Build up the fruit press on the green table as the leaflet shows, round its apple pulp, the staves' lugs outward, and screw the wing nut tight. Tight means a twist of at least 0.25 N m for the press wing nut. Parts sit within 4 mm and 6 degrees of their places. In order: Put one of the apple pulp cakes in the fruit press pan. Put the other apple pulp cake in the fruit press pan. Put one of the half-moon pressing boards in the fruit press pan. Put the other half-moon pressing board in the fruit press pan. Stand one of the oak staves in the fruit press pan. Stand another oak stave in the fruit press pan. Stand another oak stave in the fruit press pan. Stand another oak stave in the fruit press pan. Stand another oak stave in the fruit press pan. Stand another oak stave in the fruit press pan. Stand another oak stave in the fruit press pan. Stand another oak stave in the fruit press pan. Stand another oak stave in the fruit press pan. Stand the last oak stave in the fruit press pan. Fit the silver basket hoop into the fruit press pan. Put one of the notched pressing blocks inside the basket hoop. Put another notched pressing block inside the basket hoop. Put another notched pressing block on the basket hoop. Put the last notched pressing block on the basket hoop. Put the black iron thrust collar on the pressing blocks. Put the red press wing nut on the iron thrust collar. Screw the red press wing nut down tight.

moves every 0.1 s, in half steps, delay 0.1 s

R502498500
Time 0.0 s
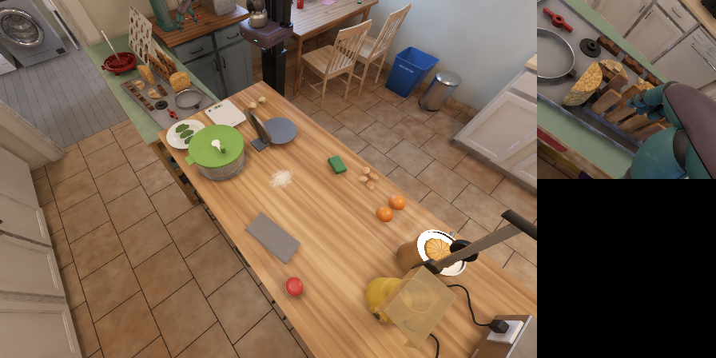C559 R376668631500600500429500429096t515488623i521606624m504606625r487607622l472604602e464564664

R516490495496498500500
R537476485488496498500
R567456471480494497500
R595438460472492495500
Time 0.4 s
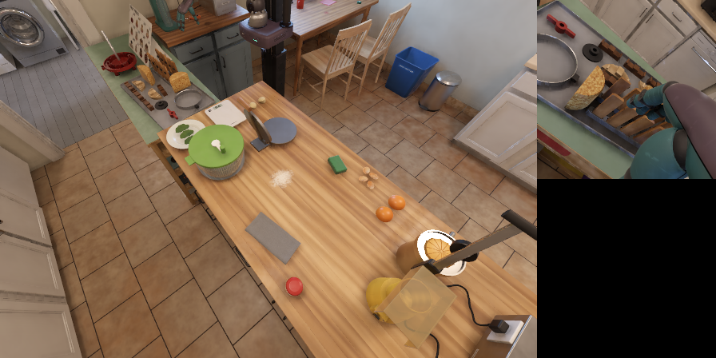C559 R381665629501600495431497428096t515488623i521606624m504606625r487607622l472604602e469563662

R610428454466490495500
R618424449464488493500
R606430452466486493500
R589442461470488495500
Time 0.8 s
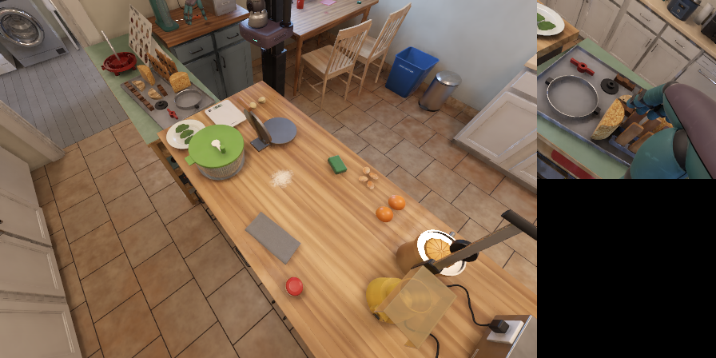C559 R397654621504598479434486426096t515488623i521606624m504606625r487607622l472604602e483562653

R559460474478492495500
R534478487
hold
R504496500498498498500
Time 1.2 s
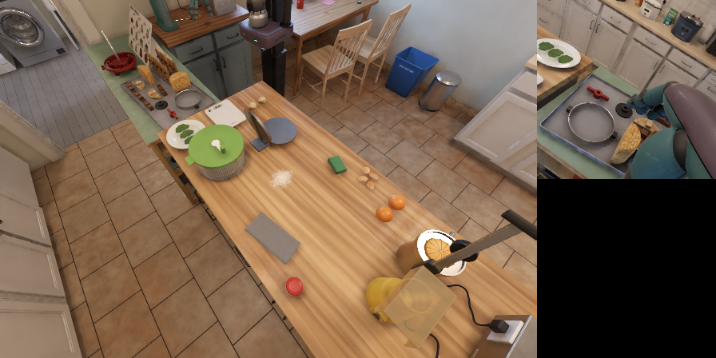C559 R407648616506595468437479425096t515488623i521606624m504606625r487607622l472604602e494563645

hold
hold
R500500500
B500501504
B499502510
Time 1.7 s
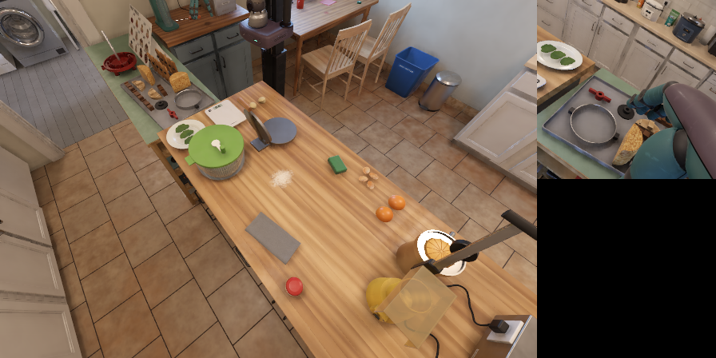C559 R407648616507594468437479425096t515488623i521606624m504606625r487607622l472604602e494563645

B498503517
B497504523
B497506530
B497507536
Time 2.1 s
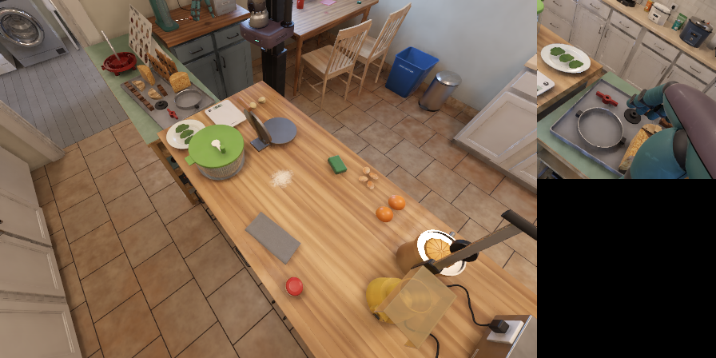C559 R411648611509594468441479422096t515488623i521606624m504606625r487607622l472604602e496563645

B496508542
R500500502 B495509547
B494510553
B494511558
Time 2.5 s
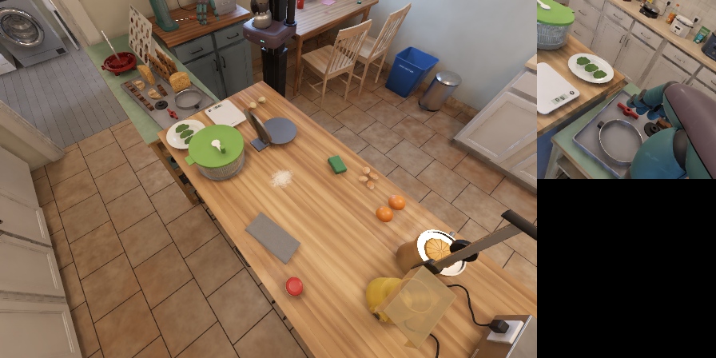C559 R422648600513594470451479415096t515488623i521606624m504606625r487607622l472604602e502563645

B493512563
B493513567
B493513570
B492513574
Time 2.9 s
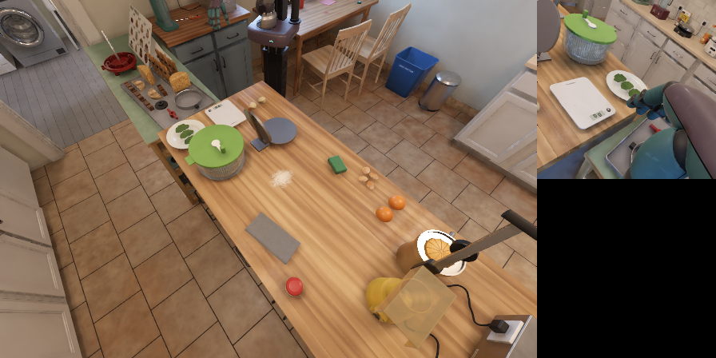C559 R441648587518594473468479407096t515488623i521606624m504606625r487607622l472604602e512563646

B491514577
B491515579
B491515581
B491515582
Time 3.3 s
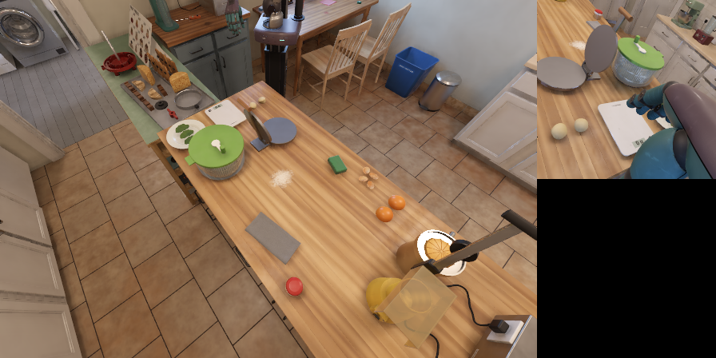C559 R468648576524594478491479403096t515488623i521606624m504606625r487607622l472604602e523563649

B491516583
B491516583
B491515583
B491515582
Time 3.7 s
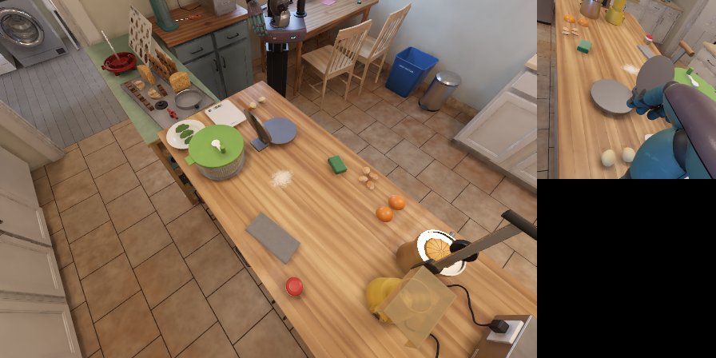C559 R503648571529594485519479404096t515488623i521606624m504606625r487607622l472604602e536563658

B491515581
B492515579
B492514577
B492514574
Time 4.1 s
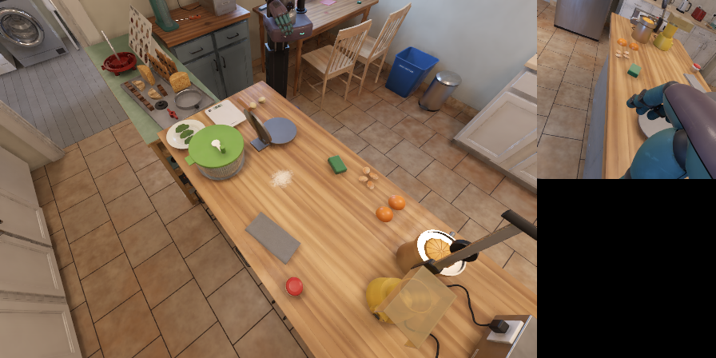C559 R533648575532594493542479412096t515488623i521606624m504606625r487607622l472604602e544563668

B492513571
B493513567
B494512562
B494511557
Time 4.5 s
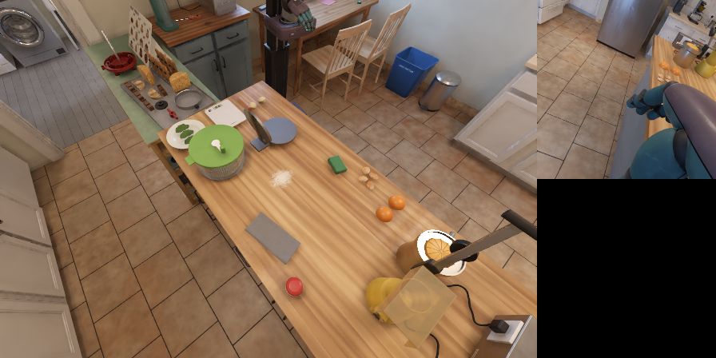C559 R555648584533594499558479421096t515488623i521606624m504606625r487607622l472604602e547563675

B494510553
B495509548
B496507541
B496506535
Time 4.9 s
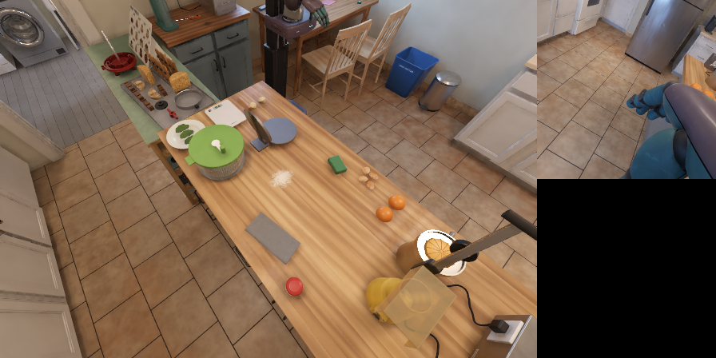C559 R574648595532594505571479433096t515488623i521606624m504606625r487607622l472604602e550563684

B497506530
B498505523
B499503516
B499502510
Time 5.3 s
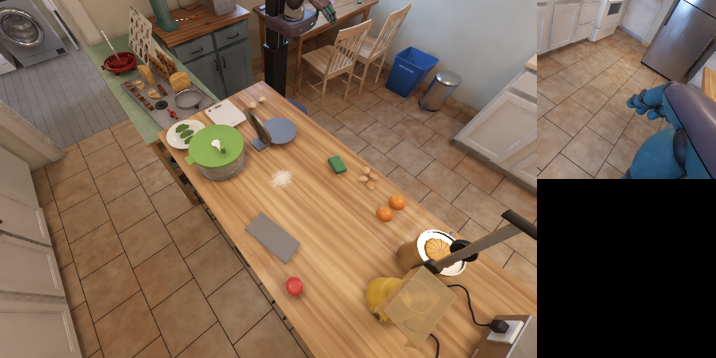C559 R582648602532594508576479439096t515488623i521606624m504606625r487607622l472604602e551563688

hold
hold
hold
hold
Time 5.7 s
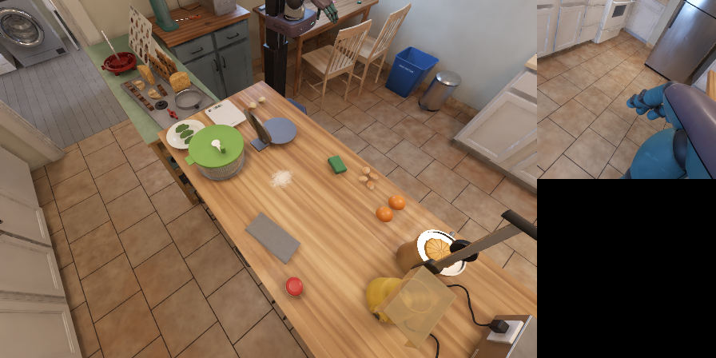C559 R583648602532594508577479440096t515488623i521606624m504606625r487607622l472604602e551563688

B502500500
B505500500
B509500500
B512499499
B516499499
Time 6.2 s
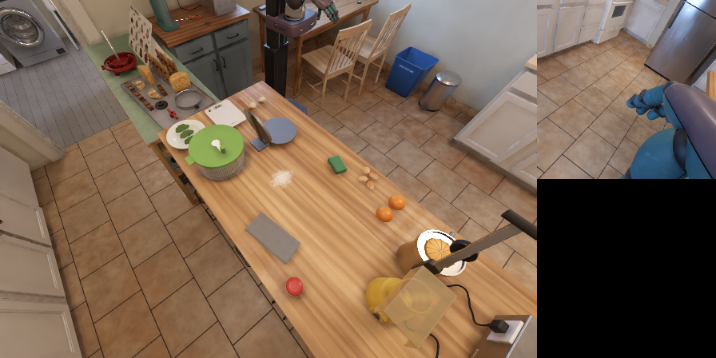C559 R585648601532594508577479440096t515488623i521606624m504606625r487607622l472604602e552563687

B519499499
B522499499
B525499499
B529499498
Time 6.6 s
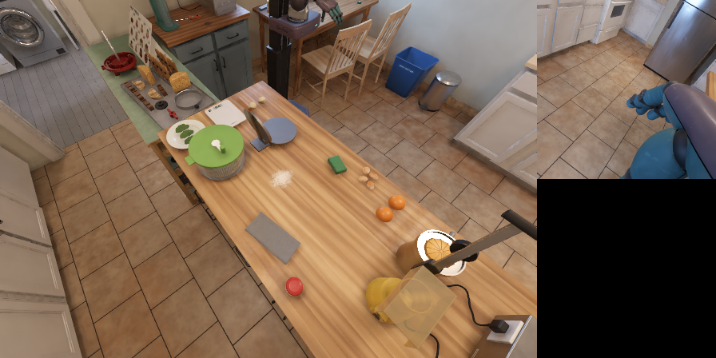C559 R591648594532594508577479440096t515488623i521606624m504606625r487607622l472604602e560563679

B532499498
B535498498
B538498498
B541498497
